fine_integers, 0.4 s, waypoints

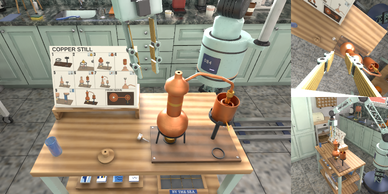R 825 100 392, -3 17 -98, -93 35 9, 46. Base. Camera 1178 471 702, -52 -55 -65, -73 69 0
82464,10020,39160,-17311,25240,2513,4636,0,0,0

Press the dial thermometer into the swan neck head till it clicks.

85342,6768,24493,-20686,20339,4971,4635,-6,-11,0
